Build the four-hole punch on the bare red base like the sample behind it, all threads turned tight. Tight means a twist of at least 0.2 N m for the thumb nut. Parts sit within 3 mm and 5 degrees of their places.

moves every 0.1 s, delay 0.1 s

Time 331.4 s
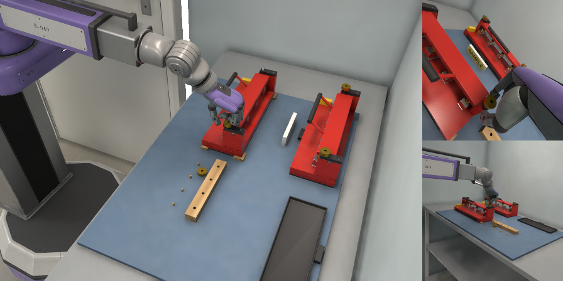C544 R513673448499600499600501505017t515522622i515573623m506536586r491532579l482532570e462621455

R500499499501439499500
R500498499502443499500
R500498499502464500500
hold
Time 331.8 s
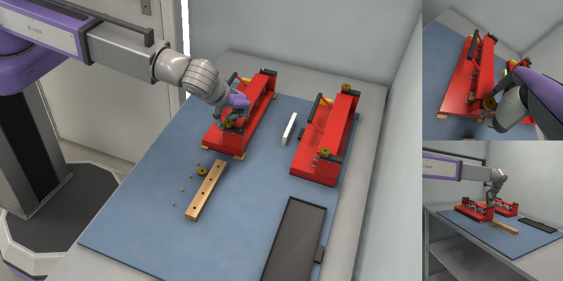C544 R513673448501600499566500575017t515522622i515573623m506536586r491532579l482532570e473622438

R498499499
hold
Ri500498500
Rt500503500i500494500
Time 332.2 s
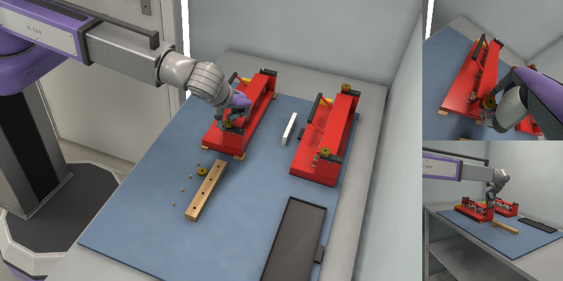C544 R513673448500600500562500578017t515522622i515573623m506536586r491532579l482532570e476622435

R499499500500501500500t499505500i500493499
R498499499
R498498499500501500500t500504500i500499500
R498498499500502500500t500504500i500503500
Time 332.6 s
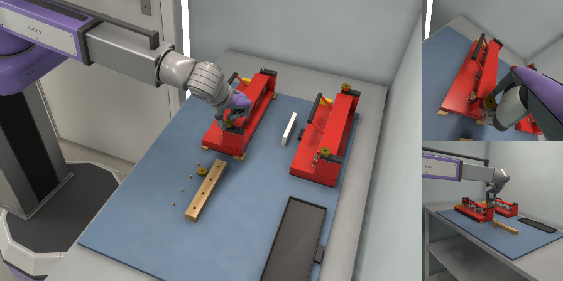C544 R513673448500600500563500578010t515527622i515568623m506536586r491532579l482532570e476622435

Rt501509498i501492499m500499499r500499498l500500499
R499499500500516500500t503521492i504477494m500498496r500499496l501500497
R499500500500538500500t504530485i506466487l501499496
R498499500500554500500m500498496r500499496l502499496
